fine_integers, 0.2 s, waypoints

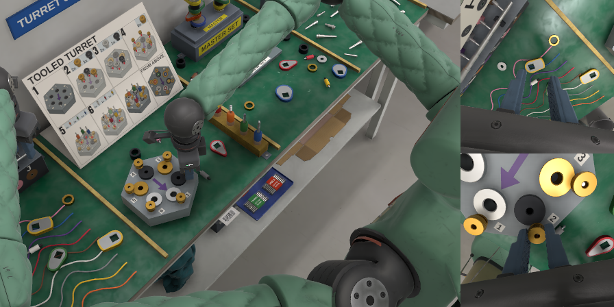R 584 212 82, 0 0 -100, 86 -52 0, 21. L 785 512 232, 0 0 -100, -82 -57 0, 29. Base. Camera -23 643 1198, 42 -40 -82, -67 -74 2
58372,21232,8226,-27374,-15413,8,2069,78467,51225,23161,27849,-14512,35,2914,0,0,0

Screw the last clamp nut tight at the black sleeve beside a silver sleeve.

58392,21244,8180,-30301,-8308,27,5,78474,51255,23157,27846,-14508,42,2914,6,-1,2
